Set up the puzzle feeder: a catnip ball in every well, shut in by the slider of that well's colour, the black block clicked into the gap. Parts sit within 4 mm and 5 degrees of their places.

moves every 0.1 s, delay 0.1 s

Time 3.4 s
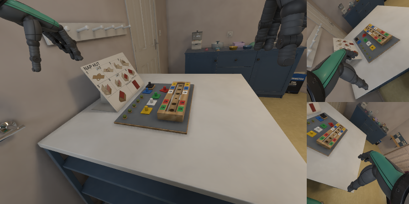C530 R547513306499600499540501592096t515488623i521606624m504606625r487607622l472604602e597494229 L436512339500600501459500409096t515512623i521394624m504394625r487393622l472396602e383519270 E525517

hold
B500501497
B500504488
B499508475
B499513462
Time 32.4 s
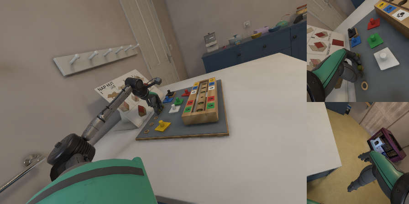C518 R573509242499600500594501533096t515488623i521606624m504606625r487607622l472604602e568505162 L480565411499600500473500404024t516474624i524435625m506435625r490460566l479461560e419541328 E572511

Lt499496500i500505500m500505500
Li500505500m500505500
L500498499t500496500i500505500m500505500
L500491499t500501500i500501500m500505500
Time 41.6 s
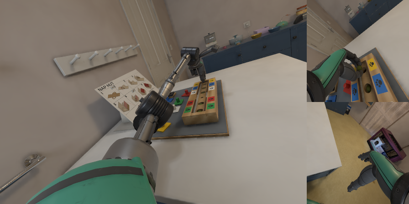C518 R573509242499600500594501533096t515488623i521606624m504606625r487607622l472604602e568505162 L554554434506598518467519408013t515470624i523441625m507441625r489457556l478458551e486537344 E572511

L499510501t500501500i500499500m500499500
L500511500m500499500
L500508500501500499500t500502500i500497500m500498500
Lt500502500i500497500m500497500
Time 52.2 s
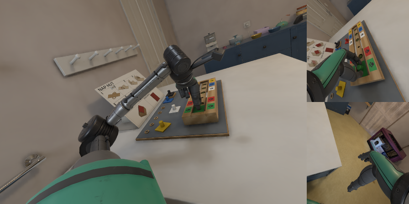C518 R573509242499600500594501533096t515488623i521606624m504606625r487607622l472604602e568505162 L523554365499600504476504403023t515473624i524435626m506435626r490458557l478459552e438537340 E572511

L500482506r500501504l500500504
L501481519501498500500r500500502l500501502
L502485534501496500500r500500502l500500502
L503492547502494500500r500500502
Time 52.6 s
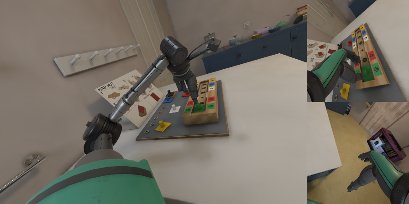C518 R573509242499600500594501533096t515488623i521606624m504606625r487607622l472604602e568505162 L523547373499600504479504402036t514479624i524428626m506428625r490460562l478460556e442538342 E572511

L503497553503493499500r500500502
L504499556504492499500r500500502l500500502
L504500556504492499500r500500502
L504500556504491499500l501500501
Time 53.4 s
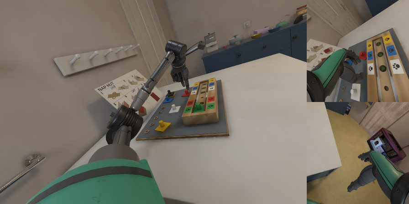C518 R573509242499600500594501533096t515488623i521606624m504606625r487607622l472604602e568505162 L526546418498599510502511401036t514479624i524427626m506428625r490460566l479461560e463538347 E572511

L504502555505492499500
L503511547504493499500
L502520536503495500500
L501524521503497500500
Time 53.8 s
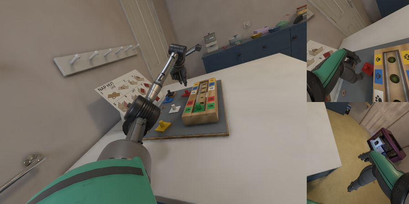C518 R573509242499600500594501533096t515488623i521606624m504606625r487607622l472604602e568505162 L527550435498599513510513401036t514479624i524427626m506428625r490460566l479461560e476537346 E572511

L500520509
L500512502
hold
L500500500
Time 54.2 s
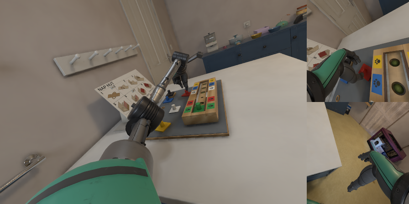C518 R573509242499600500594501533096t515488623i521606624m504606625r487607622l472604602e568505162 L527557439498599515512515402036t514479624i524427626m506428625r490460566l479461560e478539346 E572511

hold
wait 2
L500507500t501495500i500506500m500505500
L500515500
L499517500t500495500i500506500
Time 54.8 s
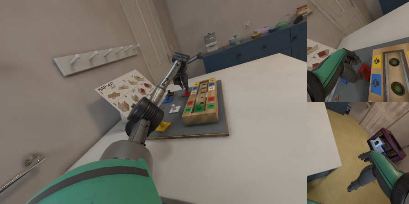C518 R573509242499600500594501533096t515488623i521606624m504606625r487607622l472604602e568505162 L527559439498599515512516402032t515476624i524430626m506430625r490460566l479461560e478539346 E572511

L499512500t500496500i500506500m500505500
L500506500t500496500i500506500m500505500
Lt500496500i500506500m500505500
Lt500496500i500506500m500505500
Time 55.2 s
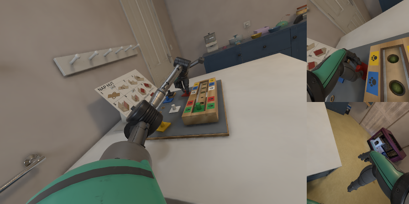C518 R573509242499600500594501533096t515488623i521606624m504606625r487607622l472604602e568505162 L527563440498599516512516402018t515471624i524438626m506437625r490460566l479461560e476542347 E572511

Lt500496500i500506500m500505500
Lt500496500i500507499m500505500
L500498499t500501500i500502499m500505500
L500490499t500498500i500503499m500501500
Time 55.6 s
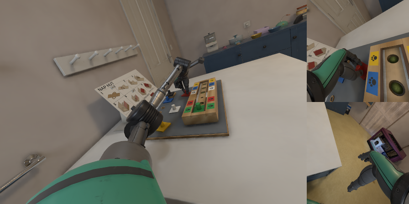C518 R573509242499600500594501533096t515488623i521606624m504606625r487607622l472604602e568505162 L527563440498599516512516402012t515469625i524443626m506441626r490460566l479461560e476542346 E572511

L500480499t501492498i499505499m500502499r500500499l500500499
L500468498501504500500t501485496i499506498m500503498r500500497l500500497
L500462495501508499500t501487496l501500497
L501467487502513499500t501488497i498507498m500505498r500500497
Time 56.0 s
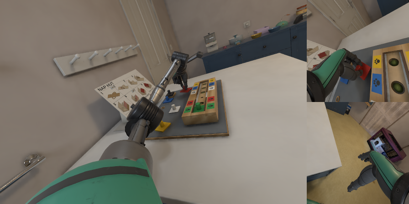C518 R573509242499600500594501533096t515488623i521606624m504606625r487607622l472604602e568505162 L527552439499599516507516402010t515468624i524444626m506441625r490460564l479461558e477538346 E572511

L502479479503517499500r500500497l501499497
L502490475503518499500t502488497i498508498m500506498
L503497474502519498500t502486496i498508497m499507497r500500497
L503500474502519498500t503484495i498508497r500500497l500500498
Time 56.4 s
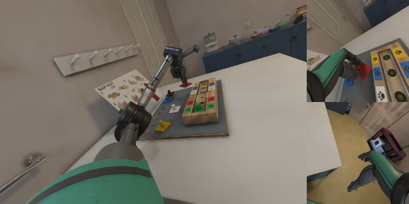C518 R573509242499600500594501533096t515488623i521606624m504606625r487607622l472604602e568505162 L529546431504598520487520403010t514468625i524444626m507442626r490460561l479460555e467539347 E572511

L503500474502519498500i498509497l500500498
L503500474502519498500m500507497r500499497l500500498
L503500475501519498500l500499498
L502501476501519498500
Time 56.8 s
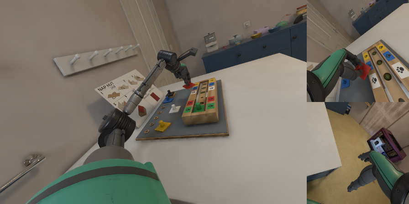C518 R573509242499600500594501533096t515488623i521606624m504606625r487607622l472604602e568505162 L530546420512597522462525411009t515467625i524444626m506442625r490459558l479460553e452539345 E572511

L502501476502519498500
L503500476502519498500r499499499l500499499
L503500475502519498500e479499492
L503500474502519498500e481501492
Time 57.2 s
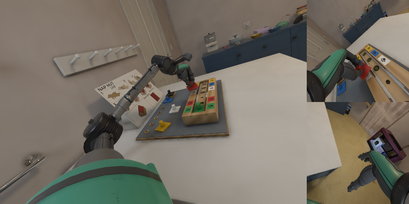C518 R573509242499600500594501533096t515488623i521606624m504606625r487607622l472604602e568505162 L532546411520596521441529425009t515467625i524445626m506442625r490459557l478459551e441537342 E572511

L503500474502519498500r500498499e481501491
L503502472502519498500e485500493
L504504471502518498500
L503507476501514498500
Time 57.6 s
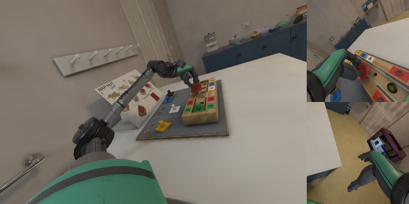C518 R573509242499600500594501533096t515488623i521606624m504606625r487607622l472604602e568505162 L534547399527594519424533444009t515467625i524445626m506442625r490457556l478459551e434538339 E572511

L501512484500510499500
L500509492500505500500t503486496i498507497m500506497
L501504497500502500500t502488497m500505498
hold
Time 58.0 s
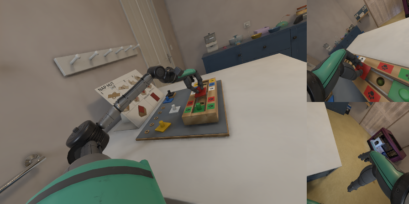C518 R573510242499600500594501533096t515488623i521606624m504606625r487607622l472604602e568505162 L535550393530594516418534454009t515468625i524444626m506442625r490457556l478459551e430538336 E572511

hold
L500501499498496502500i498506498
L502503497497493504500
L502504497498494503500
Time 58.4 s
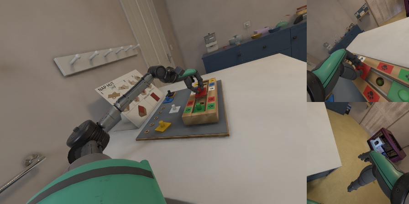C518 R573509242499600500594501533096t515488623i521606624m504606625r487607622l472604602e568505162 L535551393528595515419532451010t515468625i524444626m506442625r490457556l478459551e430538337 E572511

L500504499
L497502501
L497501501501500501500
L499502500503500504500
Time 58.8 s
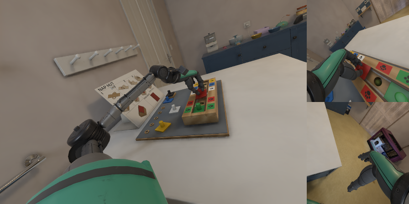C518 R573509242499600500594501533096t515488623i521606624m504606625r487607622l472604602e568505162 L535552393526595515421530447010t515468625i524444626m506442625r490457556l478459551e431537337 E572511

L502504498505499508500
L502505496503499508500
L501504496500500507500
L501503498495500506500
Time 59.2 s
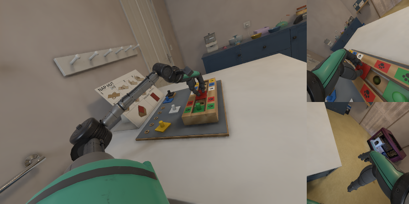C518 R573510242499600500594501533096t515488623i521606624m504606625r487607622l472604602e568505162 L535554392517597520418525448010t515467625i524444626m506442625r490457556l478459551e433537338 E572511

L501502500491500506500
L501502499491500504500
L499502497494500503500
L499500497
